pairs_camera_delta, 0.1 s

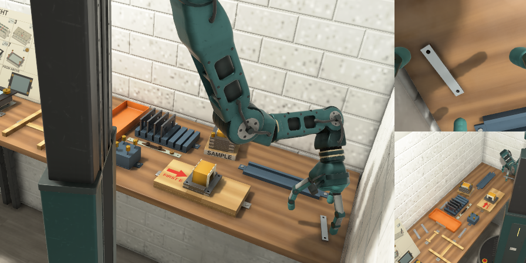R 317 207 1146, -10 85 52, -32 -52 79, 121, tips 0 -69 153, 60 34 153, -60 34 153. Base. Camera 794, 9 -85 -52

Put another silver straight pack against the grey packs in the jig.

position x=+0 y=+0 z=+2 rotation rx=+0.0 ry=+0.1 rz=-0.4 grip=+1 thumb thumb_x=+0 thumb_y=-1 thumb_z=+0 index index_x=+0 index_y=+0 index_z=+0 middle middle_x=+0 middle_y=+0 middle_z=+0 | base forward=+0 left=+0 turn_left=+0.0
